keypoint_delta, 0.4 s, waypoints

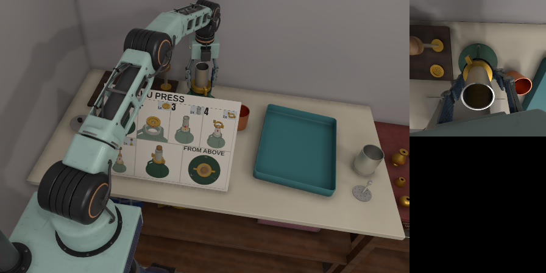R 40 829 1013, -1 100 0, 99 1 16, 75. Base. Camera 964, 5 75 67, 100 -6 0

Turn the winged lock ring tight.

R502500500459499530541500470 B499500500
